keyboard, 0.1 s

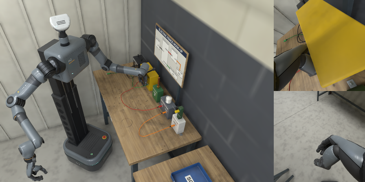R -593 1283 629, 57 82 8, -64 50 -59, 23, tips 17 27 123, 25 66 125, 6 67 124, -13 40 67. L 66 1317 1533, 18 94 -30, 41 -35 -84, 7, tips 17 -35 123, 24 -57 125, 6 -59 125, -13 -40 64. Base. Camera 2246, 0 68 74, 100 1 0

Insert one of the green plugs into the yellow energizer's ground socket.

R> x1 L> x2
